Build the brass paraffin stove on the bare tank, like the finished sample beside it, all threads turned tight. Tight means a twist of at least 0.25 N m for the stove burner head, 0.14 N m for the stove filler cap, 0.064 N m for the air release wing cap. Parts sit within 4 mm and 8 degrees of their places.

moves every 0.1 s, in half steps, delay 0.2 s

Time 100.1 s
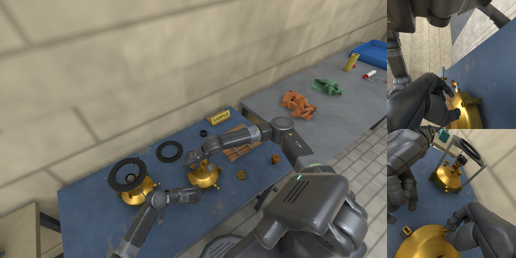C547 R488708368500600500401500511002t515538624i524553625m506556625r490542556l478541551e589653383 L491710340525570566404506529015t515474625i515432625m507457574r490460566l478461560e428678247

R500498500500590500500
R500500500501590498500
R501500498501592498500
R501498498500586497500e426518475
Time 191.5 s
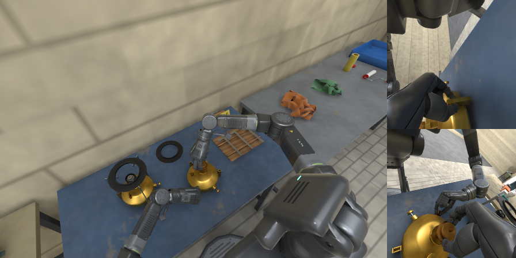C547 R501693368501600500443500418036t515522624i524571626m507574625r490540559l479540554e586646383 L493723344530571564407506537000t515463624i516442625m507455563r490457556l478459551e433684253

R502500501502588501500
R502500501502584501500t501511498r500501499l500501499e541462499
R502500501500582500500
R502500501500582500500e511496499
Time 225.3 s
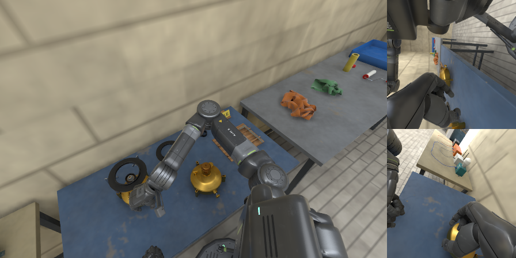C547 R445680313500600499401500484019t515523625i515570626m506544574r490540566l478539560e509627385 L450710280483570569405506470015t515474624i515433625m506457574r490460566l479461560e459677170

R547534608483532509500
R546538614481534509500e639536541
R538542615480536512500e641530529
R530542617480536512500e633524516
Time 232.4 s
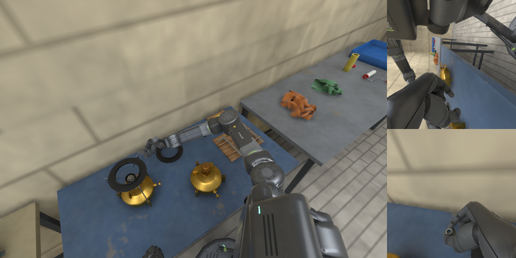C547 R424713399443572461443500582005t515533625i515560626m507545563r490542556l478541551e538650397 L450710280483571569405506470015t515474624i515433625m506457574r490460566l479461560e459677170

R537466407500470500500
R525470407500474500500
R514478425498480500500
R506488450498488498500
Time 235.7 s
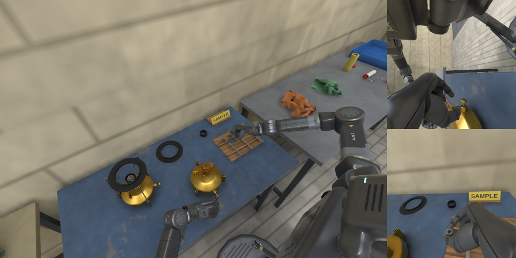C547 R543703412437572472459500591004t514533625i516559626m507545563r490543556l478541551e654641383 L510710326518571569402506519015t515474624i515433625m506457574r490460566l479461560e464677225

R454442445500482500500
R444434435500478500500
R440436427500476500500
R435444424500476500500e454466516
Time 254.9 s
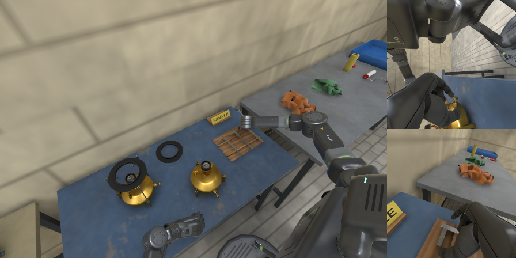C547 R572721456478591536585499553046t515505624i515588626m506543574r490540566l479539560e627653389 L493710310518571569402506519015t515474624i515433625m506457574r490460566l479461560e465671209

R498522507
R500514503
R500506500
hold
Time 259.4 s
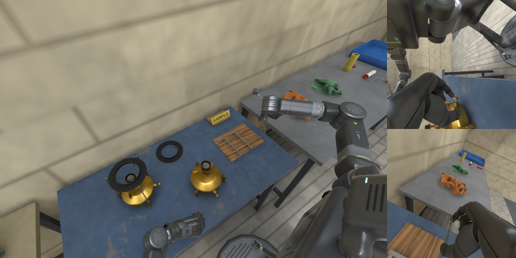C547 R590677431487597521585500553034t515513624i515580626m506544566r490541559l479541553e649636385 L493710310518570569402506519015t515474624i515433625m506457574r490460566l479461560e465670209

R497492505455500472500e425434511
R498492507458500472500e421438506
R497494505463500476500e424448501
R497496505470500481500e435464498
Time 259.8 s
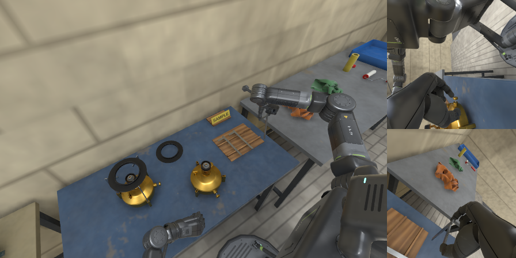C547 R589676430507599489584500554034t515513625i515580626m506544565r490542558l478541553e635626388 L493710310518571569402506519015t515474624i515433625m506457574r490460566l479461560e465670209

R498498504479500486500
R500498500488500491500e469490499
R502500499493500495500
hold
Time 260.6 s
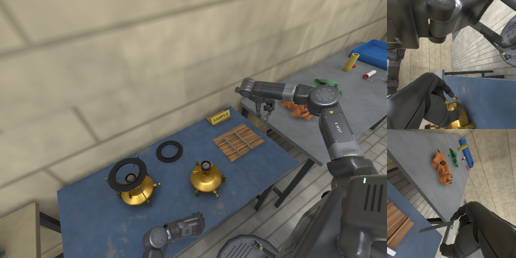C547 R589675431522591464585500553034t516513625i515580626m506544565r490542558l478541553e620618388 L493710310518571569402506519015t515474624i515433625m506457574r490460566l479461560e465670209

hold
hold
hold
R500498497497498500500t501514498i501487498m500500501r500500501
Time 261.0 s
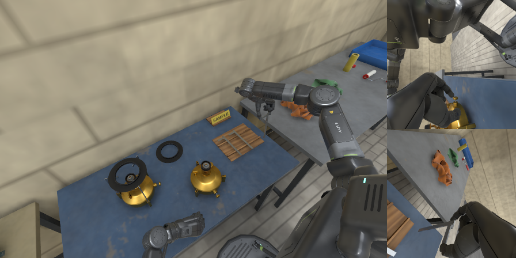C547 R589675431522591465585500553034t516513625i515580626m506544565r490542558l478541553e620618388 L493710310518571569402506519015t515474624i515433625m506457574r490460566l479461560e465670209

R499496496t502523496i502478496
R498494491496494501500t502527494i503474494m500500499r500501499
R499490486494490502500t502528494i503473494m500500498l500501499e508486497
R500484474487482503500r500501498e513480494
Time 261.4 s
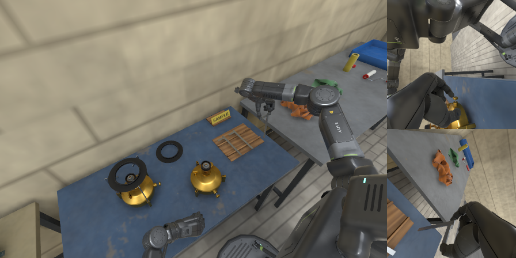C547 R589675431523590464584501554033t516514624i515579625m506544566r490542559l478541553e620618388 L493710310518571569402506519015t515474624i515433625m506457574r490460566l479461560e465670209

R500478464480474503500m500501498l500501499e519476492
R496472450471464505500e525476490
R493464439465456507500e527468486
R492462432462450507500e527470486
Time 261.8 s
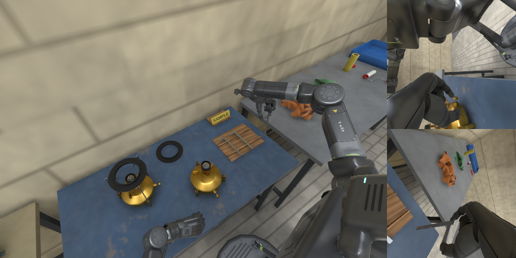C547 R589672426526587459577507564033t516514624i515579625m506545564r490543557l478542552e622614387 L493710310518571569402506519015t515474624i515433625m506457574r490460566l479461560e465670209

R491462431461448508500e524472486
R491464431459448507500e519476488
R490468432462448507500e517480489
R490472432462446507500e515488493
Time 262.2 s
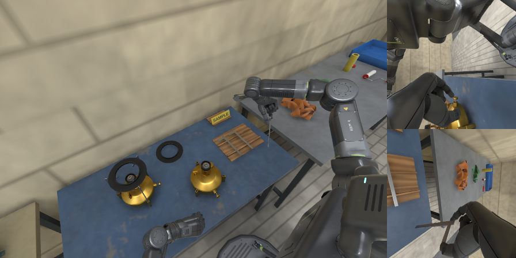C547 R588664412538577448550530581033t516515624i515579625m506545563r490543557l478542551e628608384 L493710310518570569402506519015t515474624i515433625m506457574r490460566l479461560e465670209

R488480433462446507500e512494496
R486488434462446507500e506498498 L500500500
R482492435463444508500
R480496436465444507500
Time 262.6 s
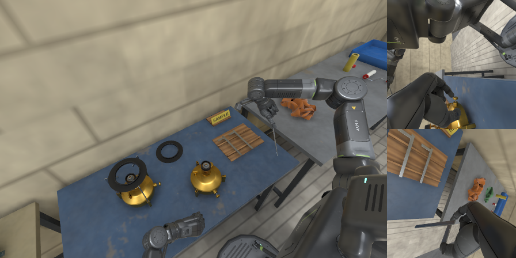C547 R586658398555564447516554583033t516515624i515579625m506545563r490543557l478542551e631605383 L493710310518571569402506519015t515474624i515433625m506457574r490460566l479461560e465670209

R480498436467444506500
R479500438468444508500
R479500441466444509500e488490497
R475500443466444509500e479480493
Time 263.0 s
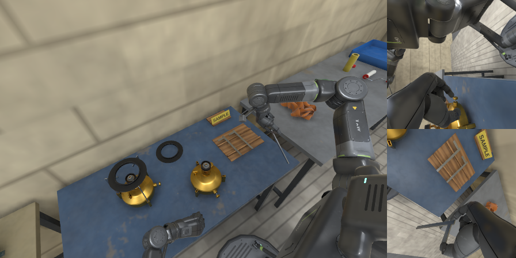C547 R583657385572555459482573566033t516515624i515579625m506545563r490543557l478542551e631606383 L493710310518571569402506519015t515474624i515433625m506457574r490460566l479461560e465670209

R474498444469444509500e478484495
R472498445470444511500e476496501
R470498450470444511500e475502504
R470498452470442511500
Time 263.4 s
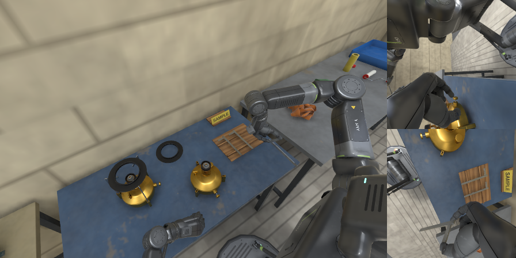C547 R578657372583553482453583530033t516515624i515579625m506545563r490543557l478542551e626603382 L493710310518571569402506519015t515474624i515433625m506457574r490460566l479461560e465670209

R467498455472442509500
R465498456473442511500
R464498457473442511500
R463496463474442513500e466504502
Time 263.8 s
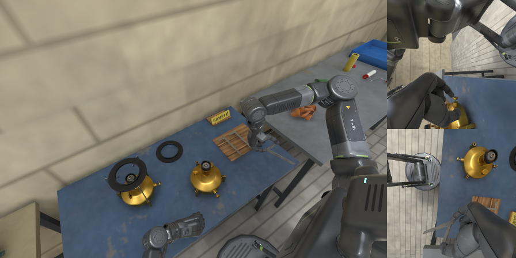C547 R572657364582557502443582495033t516515624i515579625m506545563r490543557l478542551e621604383 L493710310518571569402506519015t515474624i515433625m506457574r490460566l479461560e465670209

R464496467476446514500e467506500
R475498479485466510500e480504500
R491500492492488503500
hold
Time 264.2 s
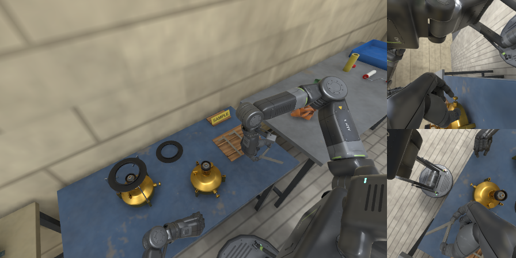C547 R564657357571566524446573458033t516515624i515579625m506545563r490543557l478542551e613605384 L493710310518570569402506519015t515474624i515433625m506457574r490460566l479461560e465670209

hold
hold
hold
R503500500
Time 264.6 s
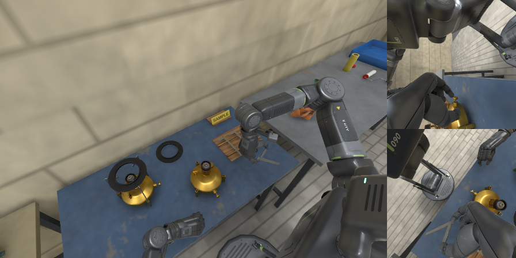C547 R562657356569568525448571452033t516515624i515579625m506545563r490543557l478542551e612606384 L493710310518570569402506519015t515474624i515433625m506457574r490460566l479461560e465670209

hold
hold
hold
R483498488492476506500
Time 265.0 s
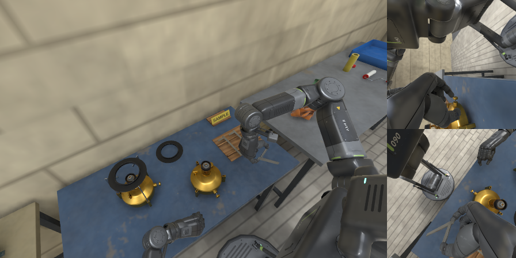C547 R562657356569568525448571452033t516515624i515579625m506545563r490543557l478542551e613606384 L493710310518570569402506519015t515474624i515433625m506457574r490460566l479461560e465670209

R464496477481452512500t501527494r500501499
R452496472477440516500
R452496474478440517500e464512500
R453496479478440520500e466512499
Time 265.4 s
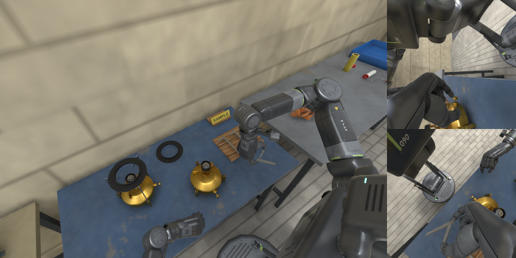C547 R557657354559574533456563436033t516515624i515579625m506545563r490543556l478542551e607608384 L493710310518571569402506519015t515474624i515433625m506457574r490460566l479461560e465670209

R451496480478440520500e464518500
R449498484478440520500e464522500
R446502487479440522500
R444508491480442523500
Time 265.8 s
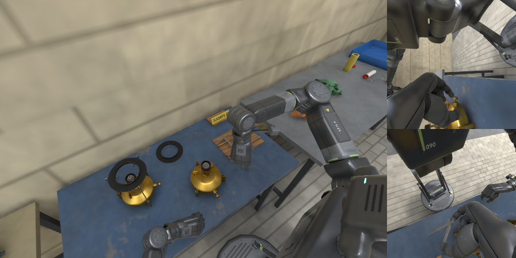C547 R547657350535585540478549416033t516515624i515579625m506545563r490544556l478542551e602610384 L493710310518570569402506519015t515474624i515433625m506457574r490460566l479461560e465670209

R443514492481442525500
R441522493481442525500
R441528496483442526500e470538501
R438534498482442529500e472540499
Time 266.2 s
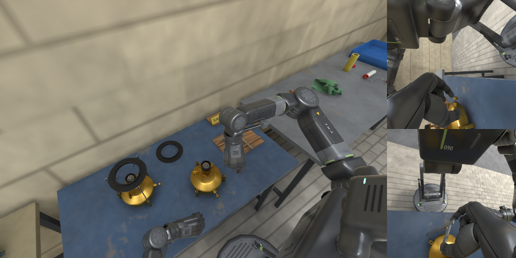C547 R532659347500594534514533407033t516515624i515579625m506545563r490544556l478542551e593619384 L493710310518570569402506519015t515474624i515433625m506457574r490460566l479461560e465670209

R438536498482444529500
R439538500482446529500
R440538501485448530500
R448532502488456527500
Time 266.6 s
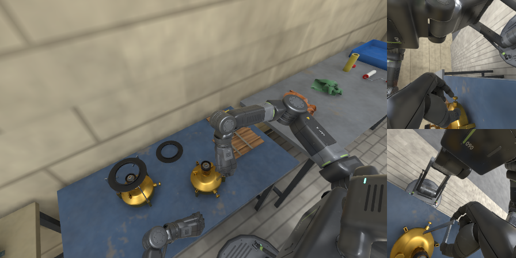C547 R520666346474595518541528413033t516515624i515579625m506545563r490544556l478542551e588626384 L493710310518571569402506519015t515474624i515433625m506457574r490460566l479461560e465670209

R457526501490464523500
R472516499492476516500
R484510500496486508500
R493504501498492504500
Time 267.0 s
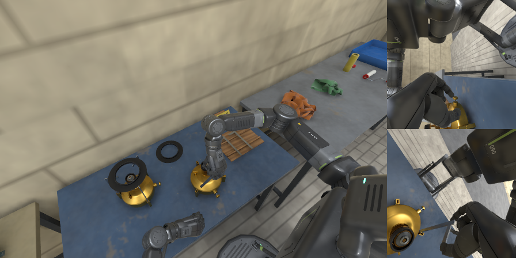C547 R507673345453588495563530428033t516515624i515579625m506545563r490544556l478542551e582636383 L493710310518570569402506519015t515474624i515433625m506457574r490460566l479461560e465670209

R498502501500496503500
R500500500500498503500
hold
hold
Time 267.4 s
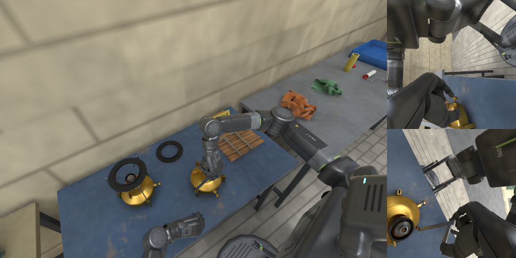C547 R505674345451587492566531431033t516515624i515579625m506545563r490544556l478542551e582638383 L493710310518570569402506519015t515474624i515433625m506457574r490460566l479461560e465670209

hold
hold
hold
hold
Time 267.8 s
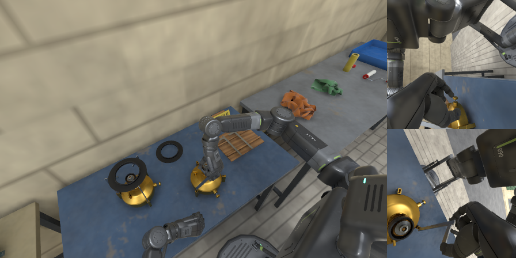C547 R505674345451587491566531431033t516515624i515579625m506545563r490544556l478542551e582638383 L493710310518570569402506519015t515474624i515433625m506457574r490460566l479461560e465670209

hold
R502500499
R502504499
R500506497e500496500
R500506497
R502504499501500502500
R502506499
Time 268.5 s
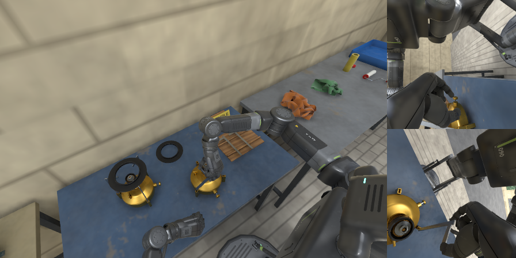C547 R505675345451587491566531431033t516515624i515579625m506545563r490544556l478542551e582638383 L493710310518570569402506519015t515474624i515433625m506457574r490460566l479461560e465670209

R502504499500502500500
R502504496500510500500
R501502489500524500500
R500502480500542500500
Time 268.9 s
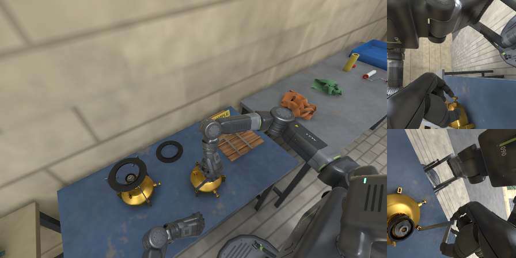C547 R504676345450586492565531431033t516515624i515579625m506545563r490544556l478542551e582638383 L493710310518570569402506519015t515474624i515433625m506457574r490460566l479461560e465670209

R495500474500558500500
R491500472500566500500e515482506
R487500474500568500500
R485500474500568500500
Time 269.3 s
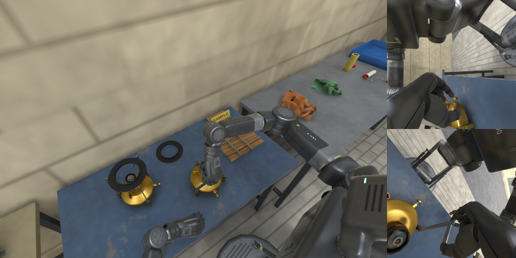C547 R504677342450587506544531416033t515515624i515579625m506545563r490544556l478542551e584638384 L493710310518570569402506519015t515474624i515433625m506457574r490460566l479461560e465670209

R481500476498568501500
R478500479498568501500
R478500482500568500500e478462485
R476500483500564500500
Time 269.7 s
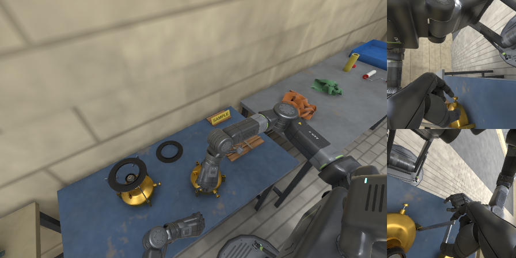C547 R500677337461586531494531405033t515515624i515579625m506545563r490544556l478542551e583631383 L493710310518570569402506519015t515474624i515433625m506457574r490460566l479461560e465670209

R477498487500558500500
R483498491498540501500
R490498497497522502500
R498496514488508501500
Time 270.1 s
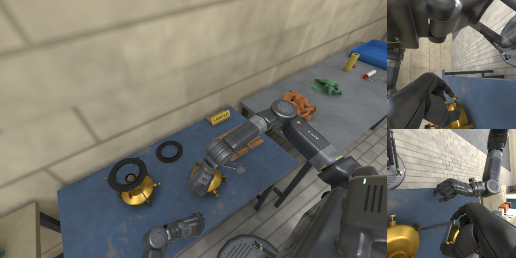C547 R496677334476586544458532415033t515515624i515579625m506545563r490544556l478542551e578626379 L493710310518570569402506519015t515474624i515433625m506457574r490460566l479461560e465670209

R504494530480502503500
R507494538477500503500
R506496533480500503500
R505496519487500503500
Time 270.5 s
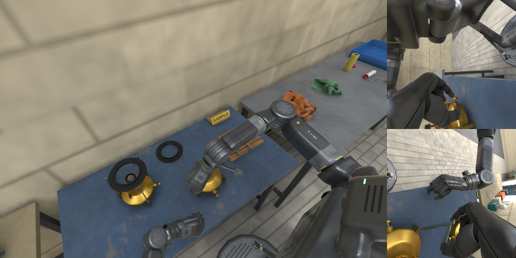C547 R495676337479590538449523417033t515515624i515579625m506545563r490544556l478542551e581629382 L493710310518570569402506519015t515474624i515433625m506457574r490460566l479461560e465670209

hold
R502498499
hold
hold
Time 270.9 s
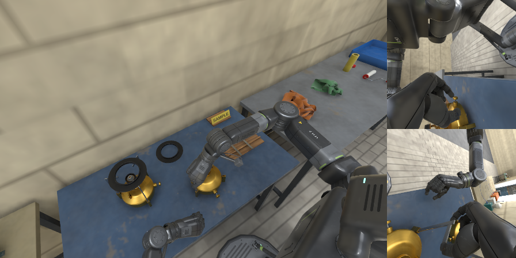C547 R496676341478593531449516416033t515515624i515579625m506545563r490544556l478542551e584631383 L493710310518570569402506519015t515474624i515433625m506457574r490460566l479461560e465670209

hold
hold
R503500510493500501500t502524495i502476495
R506500523487502503500t502521496i501479496
R507504538477502503500t502519497i501481497
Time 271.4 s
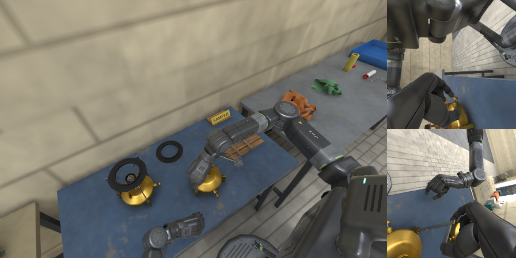C547 R495676341478593531449516415033t515515624i515579625m506545563r490544556l478542551e584631383 L493710310518570569402506519015t515474624i515433625m506457574r490460566l479461560e465670209

R507506541474502503500t502518497i502482497
R506512536478502502500t501517498i502483498
R503516526484500502500i502484498
R502518516488500501500t500516498e514518504
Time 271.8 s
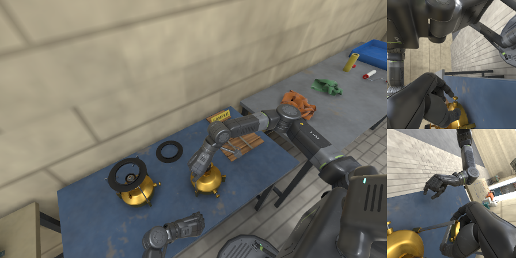C547 R496678348477596515447501415033t516514624i515579625m506545563r490544556l478542551e591639386 L493710310518570569402506519015t515474624i515433625m506457574r490460566l479461560e465670209

R503518510i501485498
R504514505
R503510500t500515498
hold
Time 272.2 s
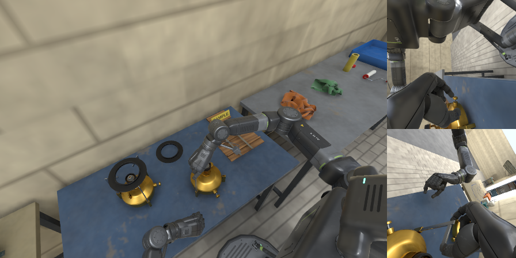C547 R497681351477597510447496415034t516514625i515579625m506545563r490544556l478542551e592642387 L493710310518570569402506519015t515474624i515433625m506457574r490460566l479461560e465670209

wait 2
Rt500508499i501493499
Rt501500500i500499500
Rt500499500i500501500
Rt500498500i500501500
Rt500498500i500502500
Rt500498500i500503500
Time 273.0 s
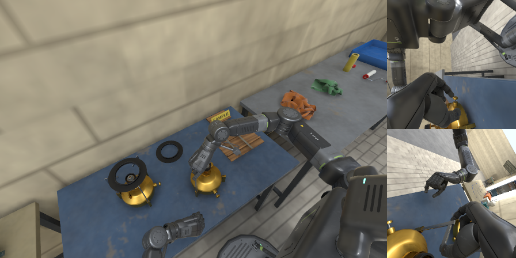C547 R497682351477597510447496415037t516512624i514582625m506545563r490544556l478542551e592642387 L493710310518570569402506519015t515474624i515433625m506457574r490460566l479461560e465670209

Rt499494500i500507500m500499504r500498503l501498502
Ri500505500m500498507r500499503l500499503
Ri501503500m500498507r500498506l501498505
Rm500500506r500499503l500500504
Rm500500505l500500502
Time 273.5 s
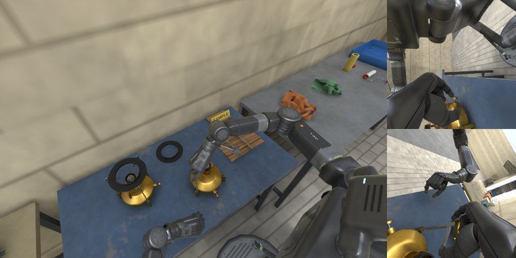C547 R497682351477597510447496415044t515506625i514587625m506544568r490542559l478540554e592642387 L493710310518570569402506519015t515474624i515433625m506457574r490460566l479461560e465670209

Rr500500502l500500502
hold
Rt500501500r500500502
R503492500r500500502l501500501
R504484499r500500502l501500501
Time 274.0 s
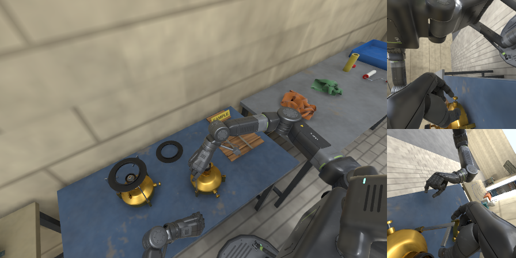C547 R497682351477597510447496415045t515505624i515588625m506543574r490541563l478540558e592642387 L493710310518570569402506519015t515474624i515433625m506457574r490460566l479461560e465670209

R506470498
R508456497r500499501l500499501
R508446497r500499501
R508446497
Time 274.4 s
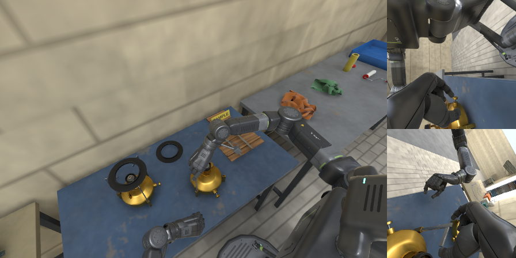C547 R497679350477597510447496415045t515506624i515588625m506543574r490541565l479540559e593641387 L493710310518570569402506519015t515474624i515433625m506457574r490460566l479461560e465670209

R508460497t500499500i500501500
R504474499
R503490500
hold
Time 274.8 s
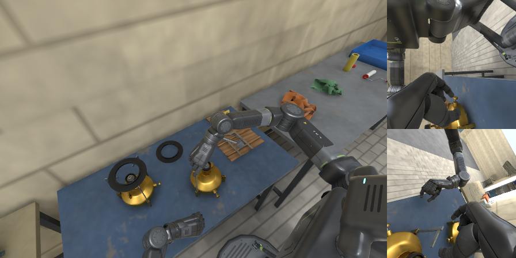C547 R498668350476597510448496415045t515506624i515588625m506543574r490540566l478539560e593636387 L493710310518570569402506519015t515474624i515433625m506457574r490460566l479461560e465670209

hold
hold
R502500503498500501500
R501504512497500505500
R499510524495502509500
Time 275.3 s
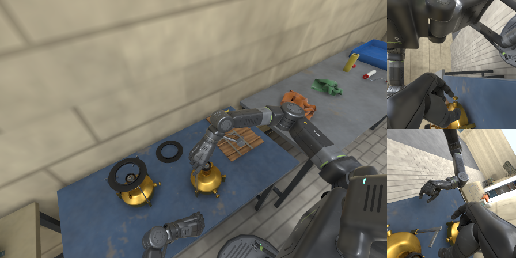C547 R498668350477597510447496415046t515505624i515588625m506543574r490540566l478539560e593636387 L493710310518570569402506519015t515474624i515433625m506457574r490460566l479461560e465670209

R498516540493504513500
R501522556491506517500
R505532570490508520500e543564507
R513542587493510523500e554574503
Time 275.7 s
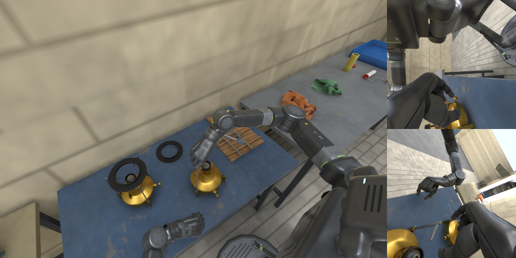C547 R498671357468595506446487417046t515505624i515588625m506543574r490540566l478539560e598642389 L493710310518570569402506519015t515474624i515433625m506457574r490460566l479461560e465670209

R522554605496514524500e566576499
R534564618500520526500e575574495
R549576627505524522500e583572488
R568582632510526520500e586564483
